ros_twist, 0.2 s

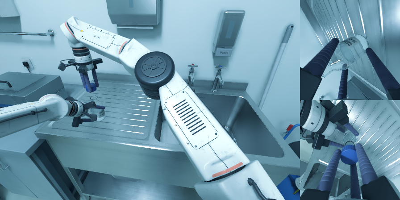R 779 -172 474, 0 0 -100, 80 60 0, 46. L 769 -159 341, 45 -62 -65, -38 52 -76, 82. Camera 130 -53 804, 67 -49 -56, -59 -81 0

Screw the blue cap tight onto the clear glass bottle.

right_twist: {linear: {x: -0.001, y: -0.004, z: -0.033}, angular: {x: 0.00, y: 0.00, z: 0.00}}
right_gripper: {position: 0.034}
left_twist: {linear: {x: 0.000, y: 0.000, z: 0.000}, angular: {x: 0.00, y: 0.00, z: 0.00}}
left_gripper: {position: 0.068}
